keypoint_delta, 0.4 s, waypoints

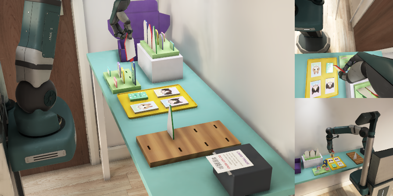R -79 473 1424, 52 80 -30, -70 60 39, 0, tips 20 48 121, 18 61 109, 6 44 74. Base. Camera 714, -2 45 89, 100 4 0

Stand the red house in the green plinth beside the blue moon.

R478509561520501595516501576t502507497i500497499m500500500 B500500500
